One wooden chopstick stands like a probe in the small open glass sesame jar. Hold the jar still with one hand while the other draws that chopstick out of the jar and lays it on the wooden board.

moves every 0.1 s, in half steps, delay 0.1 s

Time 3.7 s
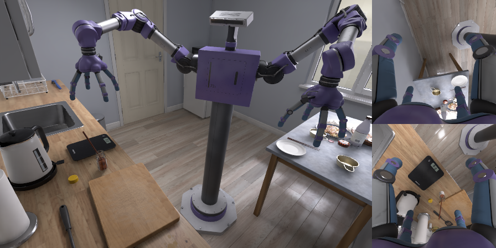C529 R390587480500600500571500429195t500390679i609500679m500609679r391500679 L629593421500600500405500530195t500610679i610500679m500390679r390500679

hold
Li503500499r497500499
Li513500495r487500495
Li523500489r477500489
Li529500483r471500483
Li523500484r477500484
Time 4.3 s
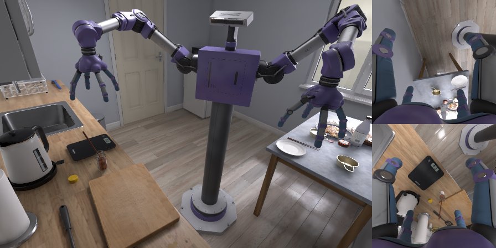C529 R390587480500600500571500429195t500390679i609500679m500609679r391500679 L629593421500600500405500530195t500610679i627500672m500390679r373500672

Li513500490r487500490
Li505500495r495500495
Li504500496r496500496
Rt500501500i499500500m500499500r501500500 Lt500499500i503500497m500501500r497500497
R500502502498502500500t500512500i488500500m500488500r512500500 L497504495499498504500t500488500m500512500
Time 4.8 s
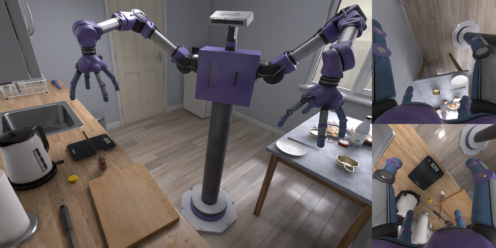C529 R390587480500600500571500429195t500390679i609500679m500609679r391500679 L629593421500600500405500530195t500610679i642500661m500390679r358500661

R497502504496504497500 L493508491501496508500t500488500m500512500
R497506506493508493500t500510499i489500499m500489499r511500499 L486516484502494516500t500490500m500511500
R495514507491512491500t500506499i490500499m500490499r510500499 L478524474502492525500t500494500m500511500
R497520508488512488500t500505500i489500500m500489500r511500500 L472530471503490531500t500495500m500511500r497500497
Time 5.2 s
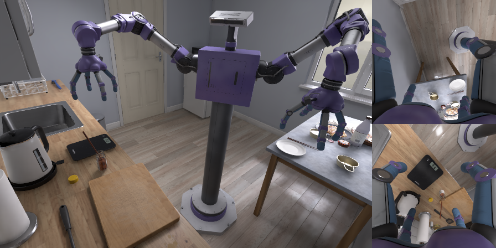C529 R389588480503600496567495426172t500404679i595500679m500595679r405500679 L626595419491600500404491527173t500596679i643500661m500404679r357500660

R501522504486512486500t500506500i488500500m500488500r512500500 L470534471505488533500t500495500i503500497m500511500
R504524501488514484500t500507500i487500500m500487500r513500500 L468534473505488535500t500493500m500511500
R505526497489514482500t500508500i488500500m500488500r512500500 L467536477505488535500t500493500m500511500
R507528491489512482500t500508500i488500500m500488500r512500500 L467536481505488535500t500492500m500511500
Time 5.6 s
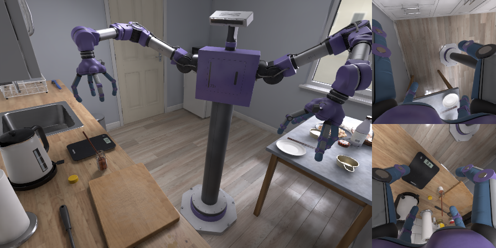C529 R390592481513598486558481421149t500412679i580500679m500580679r420500679 L618602413466594502408466518151t500589679i642500661m500418679r358500661

R508530489487510482500t500509500i488500500m500488500r512500500 L464534486505488535500t500492500m500511500
R510532485489510482500t500509500i489500500m500489500r511500500 L463532488505488535500t500492500m500512500
R513532484489510482500t500510500i495500500m500495500r505500500 L461530490505488535500t500492500m500512500
R513532482489510482500t500510500i496500500m500496500r504500500 L463530492505488535500t500492500m500512500
